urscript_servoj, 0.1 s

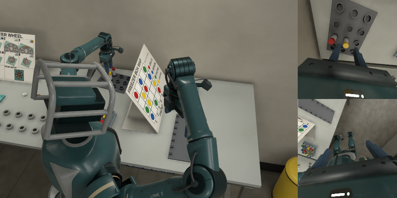R joints 135 33 -83 94 -47 115 -106, 329 -128 447, 0 0 -100, 0 -100 0, 110. L joints 102 76 -113 46 -80 85 -78, 384 699 100, 0 -1 -100, -72 -69 1, 40. Torso joints 407. Base. Camera -34 -644 1122, 33 66 -68, 88 -47 -2
servoj([2.3509, 0.5710, -1.4414, 1.6402, -0.8121, 2.0108, -1.8488]) # right
rq_move(0) # right
servoj([1.7872, 1.3351, -1.9644, 0.7985, -1.4002, 1.4792, -1.3603]) # left
rq_move(163) # left
set_torso([0.407])
set_base([0.000, 0.000, 0.0000])

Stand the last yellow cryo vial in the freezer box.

servoj([2.3503, 0.5706, -1.4418, 1.6392, -0.8120, 2.0113, -1.8494]) # right
servoj([1.7715, 1.3174, -1.9625, 0.7611, -1.3897, 1.4664, -1.3973]) # left
rq_move(172) # left
